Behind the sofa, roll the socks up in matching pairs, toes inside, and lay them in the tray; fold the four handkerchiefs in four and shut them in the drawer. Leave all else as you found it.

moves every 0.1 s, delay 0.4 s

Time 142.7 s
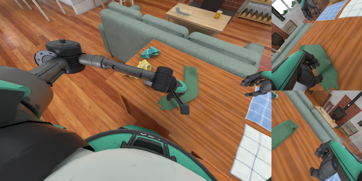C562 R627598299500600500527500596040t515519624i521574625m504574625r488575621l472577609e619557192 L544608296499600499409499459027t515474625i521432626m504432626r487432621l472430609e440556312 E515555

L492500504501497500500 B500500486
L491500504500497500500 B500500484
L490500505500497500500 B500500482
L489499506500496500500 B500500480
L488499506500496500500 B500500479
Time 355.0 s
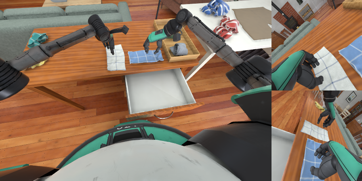C566 R526606365498600500401498517033t515523624i521571625m504571625r488572622l472574609e596562293 L466606368500600500516500401034t515478624i521429625m504429625r487429622l473426610e411553280 E490558

R494504509501490499500 L500504504
hold
hold
hold
L500500500
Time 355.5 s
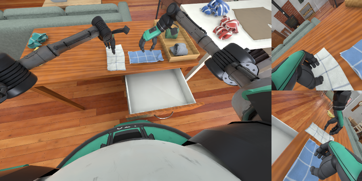C566 R520609372499600500401499485033t515523624i521571625m504571625r488572622l472574609e578560304 L466609372500600500518500402034t515478624i521429625m504429625r487429622l473426610e415554282 E490558

R500501500 L500501501
R500506500 L501506501
R500512499 L502512500
R501516499 L502516500e505503501
R501516500 L502516501e505502501
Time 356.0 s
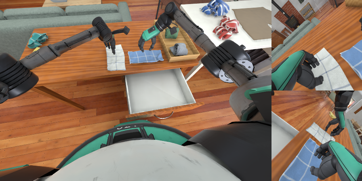C566 R520610373500600500402500482033t515523624i521571625m504571625r488572622l472574609e576559305 L466610373500600500518500402034t515478624i521429625m504429625r487429622l473426610e415554282 E490558

R501515500 L502515501
R501515500 L502515500499500500500
R501509500 L501509500
R500503500 L500503500
hold
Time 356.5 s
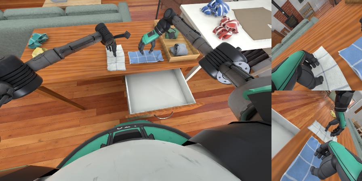C565 R520616373500600500402500482033t515523624i521571625m504571625r488572622l472574609e574561304 L467616373500600500518500402034t515478624i521429625m504429625r487429622l473426610e418556283 E490558

hold
hold
hold
R500500500 L500500500
R500502500 L500502500
R500503499 L500503499
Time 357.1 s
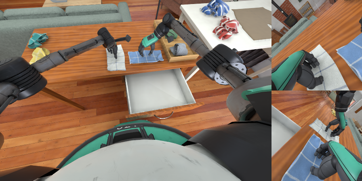C565 R520620373500600500402500482033t515523624i521571625m504571625r488572622l472574609e573562304 L467620374500600499518499402034t515478624i521429625m504429625r487429622l473426610e419557283 E490558

R500503499 L500503499
R500502500 L500502500
R500502500 L500503500
R500503500 L501503500
R500503500 L501504499
R500502500
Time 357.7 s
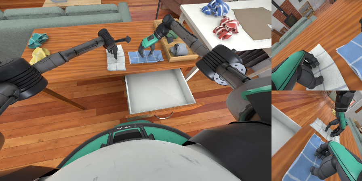C566 R520621373500600500402500482033t515523624i521571625m504571625r488572622l472574609e573562304 L467622373500600499518499402034t515478624i521429625m504429625r487429622l473426610e419558283 E490558

L500504499
Rt500499500 Li501499500
hold
Rt501499501m500501500 Lm499499501
R500502500t500504500i500496500m500495500r500494500l500494500 Lt500496500i500503500m500504500r500506500l500504500
hold
R501503500t500505500i500496500 Lt500496500i500504500m500504500r500506500
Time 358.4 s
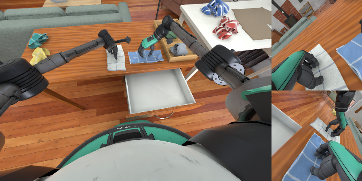C565 R520622373500600500402500482034t515522624i521571625m504571625r488572622l472574609e572563304 L467622374500600500518500402034t515478624i521429625m504429625r487429622l473426610e420558283 E490558

Ri500496500m500495500r500494500l500495500 Lt500496500i500504500m500504500r500506500l500505500
Rt500504500i500496500m500495500r500494500l500495500 Lt500496500m500504500r500506500l500505500
Rt501505500i500496500m500495500r500494500l500495500 Lt500496500i500504500m500504500r500506500l500506500
Rt501505500i500496500m500495500r500494500l500495500 Lt500496500m500504500r500506500l500506499
Rt501506500i500496500m500495500r500494500l500496500 Lt500496500i500503500m500504500r500506500l500506499
Rt500506500i500496500m500495500r500494500l500496500 Lt500496500i500503500m500504500r500506500l500506500
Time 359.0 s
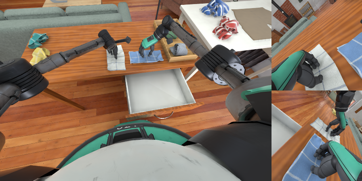C565 R520622373500600500402500482026t514525624i521567625m504566625r488565622l472567609e572563304 L467622374500600500518500402026t515474624i521433625m504433625r487436622l472431610e420558283 E490558

Rt500507500i500495500m500495500r500494500l500495500 Lt500495500i500503500m500504500r500506500
Rt500505500i500495500m500494500r500494500 L500505500t500495500i500503500m500504500r500506500l500505500
Rt500502499i500495500m500494500r500494500l500495500 Lt500495500i500503500m500504500r500506499l500506500
Ri500494500m500494500r500495499l500495500 L499504500t500494500i500503501m500504501l500506500
Ri500494500m500494499l500495500 Lt501494500i500503501m500504501l500505500
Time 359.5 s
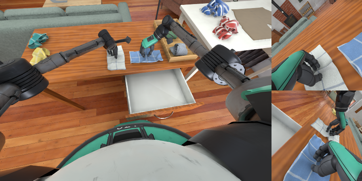C565 R520622374500600500402500482015t515530625i521561625m504558626r487555622l472559609e572563305 L467622374500600500518500402015t515469624i521438625m504440625r487446622l472441609e420558283 E490558

Ri500494500m500495500l500495500 Lt501493500i500504500m500505500l501504500
Ri500494499 Lt500493500i500506500m500505500
Rt501503500i500496499m500499500 Li500506500m500506500
Rt501513497i500493497m501497498 Lt500497499i500506500m500506500
Rt503522493i499490496m501495497 L500505500i500508498m500501499
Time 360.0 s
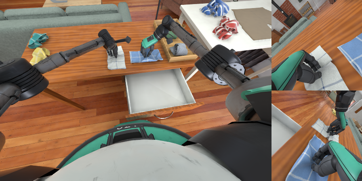C565 R520622373500600500402500482005t515531624i521554626m504549625r487547621l472552609e572563304 L467622374500600500517500402004t515464625i521443626m504445626r487453621l472449609e420558283 E490558

R500504500t503527489i499487494m501493496 L500505499t501484495i500508497m500504497
Rt503525490 L500504499t502473491i499511496m500506497
Lt504465487i498514494m500509496
R500503500t503524490 Lt504466486
Rt503525490
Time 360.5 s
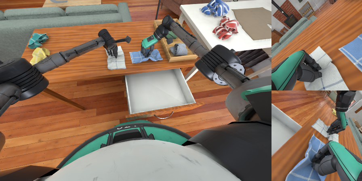C565 R520623373500600500402500482000t515536624i521547624m504547625r487547621l472549609e572563304 L467622374500600500518500402000t514465626i521450626m504449626r487453621l473451609e420558283 E490558

Lt505467486
L499504499
R500504500i499488495 Li503517493
L499505500
R500503500
hold
Rt504526489
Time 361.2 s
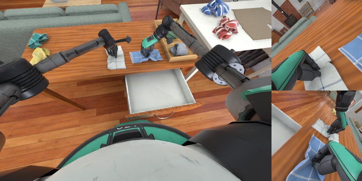C565 R520623374500600500402500482000t515537624i521547624m504547625r487547621l472549609e572563304 L468622374500600500518500402000t512462626i516447626m503449626r487453621l473451609e420558283 E490558

Ri502489495 L499504500
hold
hold
R501504500
hold
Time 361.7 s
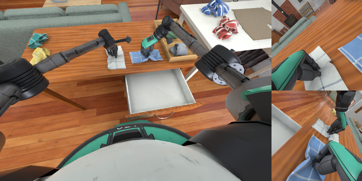C565 R520623373500600500402500482000t513536624i518545624m504547625r487547621l472549609e572563305 L468622374500600500517500402000t513462626i518447626m503449626r487453621l473451609e420558283 E490558

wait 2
R501498500t504525490i501490496 L499499499t505469487i502516493
R501492500t504524491i501491496m500493497 L499493499t505470488i502516494
R500486501t504522491 L499488500t504471489m502508496
R499484500 L499485500i498515494
R500484500t504521492m501493496 L500485499t503472489
R501485500499500500500i498493496 L500485499i498514494
R500485500t504520492 L500486500500499500500
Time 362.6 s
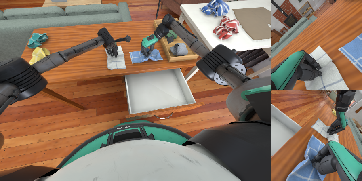C566 R521620373500600500402500482000t514538624i521544623m504548626r487547621l472549609e573562304 L467620373500600499518499402000t515461626i522447626m502448626r487453621l473451609e419558282 E490558

R500486500i498492496 L500487500
R500491500 L500492500
hold
Lt503474490
hold
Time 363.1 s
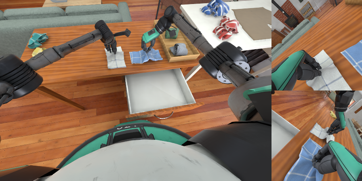C566 R520612373500600499402500482000t514539624i521546624m502547626r487547621l472549609e574560305 L467612373500600500518500402000t515460626i522447626m504448627r487453621l473451609e418555283 E490558

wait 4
R500504499 L499491499
R500508499 L499483499
R500509499 L498479499
R500509500m502494497 L498480499
R500509500 L498479500501501500500e494489501
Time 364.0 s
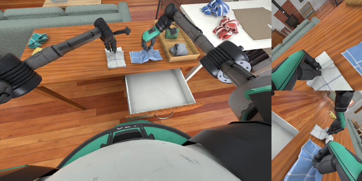C565 R520611373500600499402500482000t514539624i520546624m502547626r487547621l472549609e575560305 L467611373500600499518499402000t515460626i522447626m504447627r487453621l473451609e417555283 E490558

R500509499501499500500 L499479500
R500509499t503518493 L498479499
R500509499 L498479499r501502499
R500510499 L498479500
R500509500 L498480500
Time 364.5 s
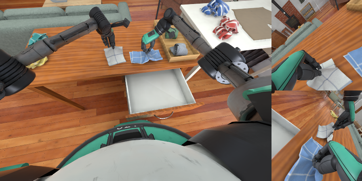C566 R520616373500600499402500482000t514539624i520547624m502547626r487547621l472549609e574561304 L466601373500600500518500402000t515461626i523447626m504447627r487453621l473451609e415551283 E490558

R500505500 L499488499
hold
L500499500
hold
hold
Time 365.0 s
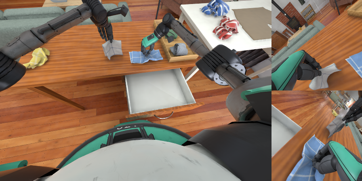C566 R520621373500600500402500482000t514539624i520546624m503547626r487547621l472549609e572563304 L465590373500600500518500402000t515460626i523447626m504447627r488454620l473451609e413547284 E490558

hold
Lt502474490
hold
Rt503517493i499491496m502495497r500501501l500501500
Rt502504498i501504501m501506500r499509502l497509502
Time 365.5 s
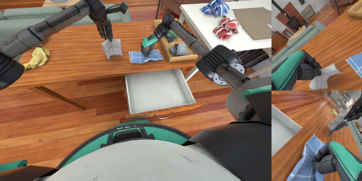C566 R520621373500600500402500481000t514539624i520546624m503547626r487547621l472549609e572563304 L465589373500600500518500402000t515460626i523447626m504448627r488455620l473451609e413546284 E490558

Rt501484501i501526504m499525501r499526502l497524502
Rt501473502i501534501m500531500r498533500l500532500
Rt501472502i500528500m501524500r500525499
Rt500483500i500518497m502513499r502512498
Rm501506499r502505499l501506499
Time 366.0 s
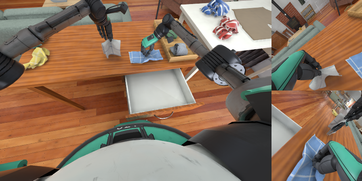C566 R520621373500600500402500481000t514540623i520548625m503549626r487549622l472551609e572563304 L465589373500600500518500402000t515460626i523446627m504448627r488455620l473451609e413546284 E490558

Ri500502499
hold
Ri500499501
hold
R500501500
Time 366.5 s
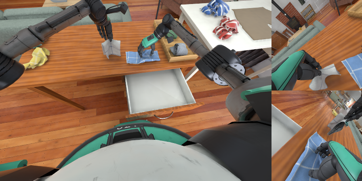C566 R520621373500600500402500481055t515512625i521583625m504580626r487581622l472583609e572563304 L465589373500600500518500402000t515460626i523446627m504448627r488455620l473451609e413546284 E490558

hold
R500501500
R500501500
hold
R500501499
hold
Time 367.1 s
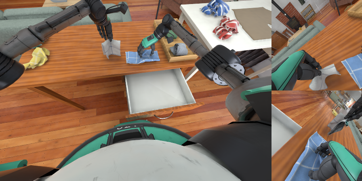C566 R520621373500600500402500481056t515511625i521583626m504582625r488583622l472585609e572563304 L465589373500600500518500402000t515460626i523446627m504448627r488455620l473451609e413546284 E490558

R501501500i500499499
hold
hold
Ri499500500
R500501500
hold
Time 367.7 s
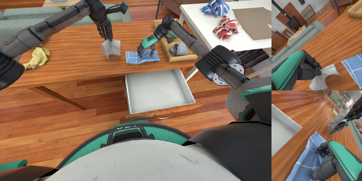C566 R520622373500600500402500481056t515511625i521583626m504582625r488583622l472585609e572563304 L465589373500600500518500402000t515460626i523446627m504448627r488455620l473451609e413546284 E490558

hold
hold
hold
R500501500i501500501
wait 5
R500501499
hold
Ri500501500
hold
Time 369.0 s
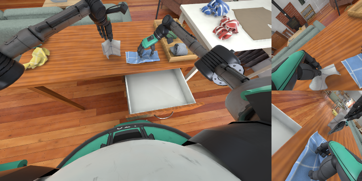C566 R520622373500600500402500482056t515511625i521582626m504582625r488583622l472585609e572563304 L465589373500600500518500402000t515460626i523446627m504448627r488455620l473451609e413546284 E490558

hold
hold
hold
hold
hold
Ri500502499
hold
hold
hold
hold
Ri501500501
hold
hold
hold
hold
Ri500501500
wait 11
Ri499500500
hold
hold
hold
hold
Ri501500500
hold
hold
hold
hold
hold
hold
hold
hold
R500500500 L501499499500501500500
R500496500 L506498491500507500500
R500491500 L510496483500513500500
R500488500 L512495479500517500500
R500488499 L513496479500517500500
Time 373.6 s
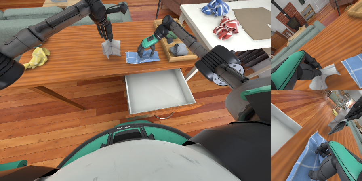C566 R520622373500600500402500482056t515511625i521582625m504582625r488583622l472585609e572563304 L465589373500600500518500402000t515460626i523446627m504448627r488455620l473451609e413546284 E490558

R500488499 L513497479499517500500e488498493
R500489500 L514497479499517499500e489497493
R500489500500501500500 L514497479500517499500
R500489500 L513497479500517500500
R500491499 L513498479499517500500
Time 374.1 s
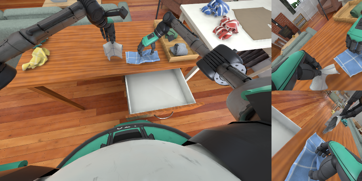C566 R520619373500600500402500482056t515511625i521582625m504582625r488583622l472585609e573562304 L470587366500600501498501400000t515460626i523446627m504448627r488455620l473451609e408547280 E490558

R500490499 L513498479499517500500
R500491500500501500500 L514499479500517500500
R500490500 L514500478500517500500
R501490500500502500500 L515500477500517499500
R502491500500504500500 L516500475499517499500
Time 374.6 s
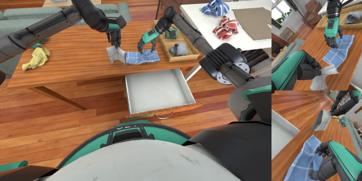C565 R520613373500600500402500482056t515511625i521582625m504582625r488583622l472585609e575561304 L477586355500600500468500405000t515460626i523446627m504448626r488455620l473451609e403546277 E490558

R503491500500504500500 L516501474499517500500
R505491500500504500500 L517501474500517500500
R505491500500504500500 L517502474500517500500e499499500
R506492500500504500500 L516502474500518500500
R506493500500503500500 L515502475500517500500
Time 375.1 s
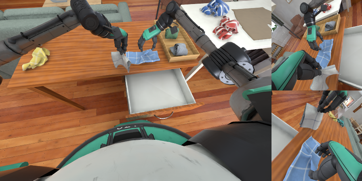C565 R521608373500600500401500486056t515511625i521582625m504582625r488583622l472585609e577560304 L486586342500600500437500422000t516459626i523446627m504449626r488455620l473451609e401548275 E490558

R507493500500503500500 L515503477499517499500
R507493500500504500500 L514504480499517500500
R507493500500504500500 L512504483500517500500
R508494501500504500500 L510505487500516500500
R508494501500505500500 L507507490500513500500
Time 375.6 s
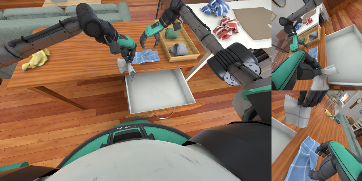C566 R524603373501600501400501493056t515511625i521582625m504582625r488583622l472585609e581559302 L494587329500600501416500446000t516459626i523446627m504449626r488455620l473451609e401548275 E490558

R508494500500506500500 L506514493499509500500
R509495500500507500500 L505522495499506499500
R510496500500507500500 L505531496500504499500
R511496499500507500500 L504538496500503500500
R512496499500507500500 L503543498500503500500e505515497
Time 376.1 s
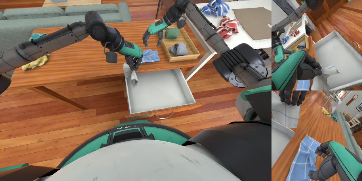C566 R527600374501600501400501500056t515511625i521582625m504582625r488583622l472585609e585559301 L500590321500600500405500470000t516459626i523446627m504449626r488455620l473451609e403550276 E490558

R512497500500506500500 L502543499500503500500e505514497
R507499500499504501500 L500528499
L500510499501501500500
R500499499500500500500
hold
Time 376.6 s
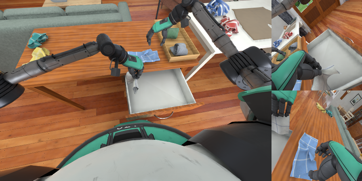C566 R533598374501600501401501514056t515511625i521582625m504582625r488583622l472585609e591559298 L503607318500600499402500480000t516459626i523446627m504449626r488455620l473451609e406558275 E490558

hold
hold
hold
hold
hold
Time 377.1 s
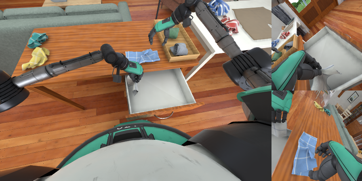C566 R535597373500600500401500517056t515511625i521582625m504582625r488583622l472585609e593559297 L503615318500600500402500482000t516459626i523446627m504449626r488455620l473451609e407560274 E490558

L501507501499500501500
L503515503499500502500
L505518503499500503500
L507516503500500503500
L507514504500500503500
L509511504500500503500
L511509505
L513509505500500502500
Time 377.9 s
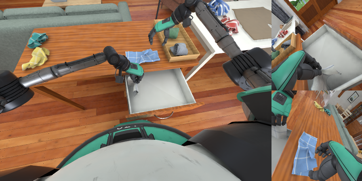C566 R535597373500600500401500517056t515511625i521582625m504582625r488583622l472585609e593559297 L504619319498600499402498482000t516459626i523446627m504449626r488455620l473451609e409562275 E490558

L515508505500500502500
L516508506500500502500
L516508506500500502500
L515508505
L514509504500500501500
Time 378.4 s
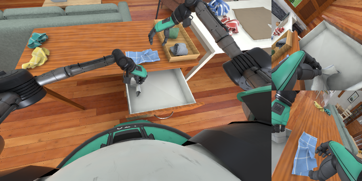C566 R535597373500600500401500517056t515511625i521582625m504582625r488583622l472585609e593559297 L509626322493600498402493482000t516459626i523446627m504449626r488455620l473451609e417564278 E490558

L514510504
L513510504
L513510504
L513511504501500501500
L513511504
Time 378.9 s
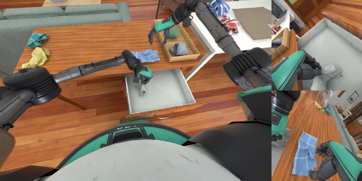C566 R535597373500600500401500517056t515511625i521582625m504582625r488583622l472585609e593559297 L517631324490599497402489483000t516459626i523446627m504449626r488455620l473451609e427566282 E490558

L513510504
L513510504
L513510504e517500501
L513511504
L513510504500499499500
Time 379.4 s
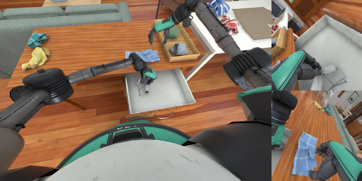C566 R535597373500600500401500517056t515511625i521582625m504582625r488583622l472585609e593559297 L524636327488599498402488483000t516459626i523446627m504449626r488455620l473451609e436568283 E490558

L513511503
L513510504501500499500
L512510504
L507506502
hold
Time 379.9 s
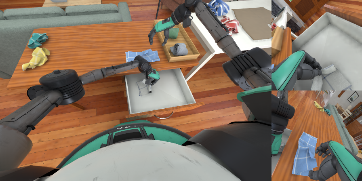C566 R535598374500600500401500517056t515511625i521582625m504582625r488583622l472585609e592559297 L531643329489599497402488482000t516459626i523446627m504449626r488455620l473451609e446569283 E490558

L500499500
hold
hold
hold
hold
